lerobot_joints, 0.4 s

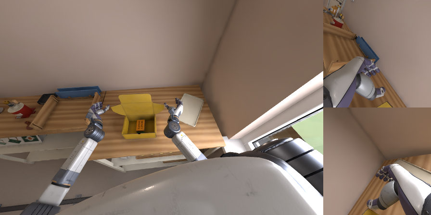R joints -9 7 -19 108 -66 -54 153, 542 -225 183, 96 13 -26, 14 -99 0, 71, tips 15 4 124, 21 89 126, 4 90 125, -13 90 122, -27 90 109. L joints 13 30 -34 93 -39 -33 156, 653 204 182, 78 -57 -26, -59 -80 0, 44, tips 15 -17 125, 21 -76 125, 4 -76 126, -13 -77 121, -27 -79 109. Torso joints 856. Base. Head -18 53. Camera 121 -23 739, 57 -18 -80, -30 -95 0
{"right_j1.pos": -8.6, "right_j2.pos": 7.0, "right_j3.pos": -19.4, "right_j4.pos": 107.7, "right_j5.pos": -65.7, "right_j6.pos": -54.1, "right_j7.pos": 152.7, "right_grip.pos": 74, "right_thumb_x.pos": 14.6, "right_thumb_y.pos": 3.7, "right_thumb_z.pos": 124.4, "right_index_x.pos": 20.9, "right_index_y.pos": 89.3, "right_index_z.pos": 125.7, "right_middle_x.pos": 4.3, "right_middle_y.pos": 89.8, "right_middle_z.pos": 125.5, "right_ring_x.pos": -12.5, "right_ring_y.pos": 89.8, "right_ring_z.pos": 122.1, "right_little_x.pos": -27.0, "right_little_y.pos": 89.6, "right_little_z.pos": 109.0, "left_j1.pos": 13.3, "left_j2.pos": 30.2, "left_j3.pos": -33.8, "left_j4.pos": 92.7, "left_j5.pos": -39.2, "left_j6.pos": -33.0, "left_j7.pos": 156.3, "left_grip.pos": 46, "left_thumb_x.pos": 14.7, "left_thumb_y.pos": -17.2, "left_thumb_z.pos": 124.5, "left_index_x.pos": 21.1, "left_index_y.pos": -76.0, "left_index_z.pos": 125.5, "left_middle_x.pos": 3.5, "left_middle_y.pos": -76.3, "left_middle_z.pos": 125.7, "left_ring_x.pos": -13.0, "left_ring_y.pos": -77.0, "left_ring_z.pos": 121.4, "left_little_x.pos": -27.3, "left_little_y.pos": -79.1, "left_little_z.pos": 108.7, "t1.pos": 856.2, "forward.pos": 0.0, "left.pos": 0.0, "turn_left.pos": 0.0, "pan.pos": -17.7, "tilt.pos": 53.1}

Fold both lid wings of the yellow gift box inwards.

{"right_j1.pos": -8.6, "right_j2.pos": 6.9, "right_j3.pos": -19.3, "right_j4.pos": 107.6, "right_j5.pos": -65.8, "right_j6.pos": -53.9, "right_j7.pos": 152.7, "right_grip.pos": 72, "right_thumb_x.pos": 14.6, "right_thumb_y.pos": 5.7, "right_thumb_z.pos": 124.4, "right_index_x.pos": 20.9, "right_index_y.pos": 88.3, "right_index_z.pos": 125.7, "right_middle_x.pos": 4.3, "right_middle_y.pos": 87.8, "right_middle_z.pos": 125.5, "right_ring_x.pos": -12.5, "right_ring_y.pos": 88.8, "right_ring_z.pos": 121.1, "right_little_x.pos": -27.0, "right_little_y.pos": 88.6, "right_little_z.pos": 109.0, "left_j1.pos": 13.2, "left_j2.pos": 30.2, "left_j3.pos": -33.8, "left_j4.pos": 92.7, "left_j5.pos": -39.5, "left_j6.pos": -32.9, "left_j7.pos": 156.5, "left_grip.pos": 46, "left_thumb_x.pos": 14.7, "left_thumb_y.pos": -16.7, "left_thumb_z.pos": 125.0, "left_index_x.pos": 21.1, "left_index_y.pos": -75.9, "left_index_z.pos": 125.4, "left_middle_x.pos": 3.5, "left_middle_y.pos": -76.4, "left_middle_z.pos": 125.7, "left_ring_x.pos": -13.0, "left_ring_y.pos": -76.4, "left_ring_z.pos": 121.8, "left_little_x.pos": -27.3, "left_little_y.pos": -79.2, "left_little_z.pos": 108.7, "t1.pos": 856.4, "forward.pos": 0.0, "left.pos": 0.1, "turn_left.pos": 0.0, "pan.pos": -17.7, "tilt.pos": 53.1}
